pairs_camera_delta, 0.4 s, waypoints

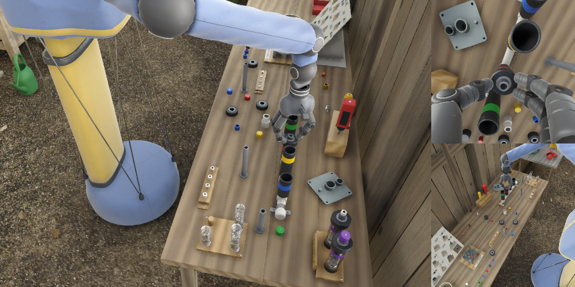R 259 -29 1255, 1 71 70, -100 7 -5, 36, tips 0 -30 177, 15 29 178, -15 29 178. Base. Camera 1019, 0 -71 -70

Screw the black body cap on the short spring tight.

position x=-1 y=+1 z=+1 rotation rx=+0.6 ry=+30.7 rz=+30.4 grip=-15 thumb thumb_x=+0 thumb_y=+4 thumb_z=-1 index index_x=+0 index_y=-3 index_z=-1 middle middle_x=+0 middle_y=-1 middle_z=+0
